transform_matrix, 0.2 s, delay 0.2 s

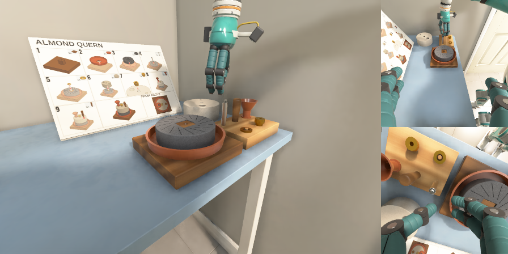R 509 -327 942, 5 2 -100, -57 82 -1, 22, tips 0 -21 144, 12 18 146, -12 18 146. L 455 143 1131, 7 -83 -56, -100 -8 0, 126, tips 0 75 145, 12 -74 147, -12 -74 147. Base. Head -31 22. Camera 182 -48 1003, 80 -48 -37, -51 -86 0
right matrix: -0.817 -0.574 0.046 0.509 -0.574 0.819 0.016 -0.327 -0.046 -0.013 -0.999 0.942; gripper: 0.022; thumb: 0.000 -0.021 0.144; index: 0.012 0.018 0.146; middle: -0.012 0.018 0.146
left matrix: 0.044 -0.997 0.069 0.455 -0.557 -0.082 -0.827 0.143 0.830 -0.002 -0.558 1.131; gripper: 0.126; thumb: 0.000 0.075 0.145; index: 0.012 -0.074 0.147; middle: -0.012 -0.074 0.147
base: 0.000 0.000 0.000
head: -0.540 0.382

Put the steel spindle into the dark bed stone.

right matrix: -0.245 -0.969 0.016 0.515 -0.970 0.245 0.005 -0.348 -0.008 -0.014 -1.000 0.936; gripper: 0.026; thumb: 0.000 -0.023 0.145; index: 0.012 0.021 0.146; middle: -0.012 0.021 0.146
left matrix: 0.044 -0.997 0.069 0.454 -0.557 -0.081 -0.827 0.143 0.830 -0.002 -0.558 1.131
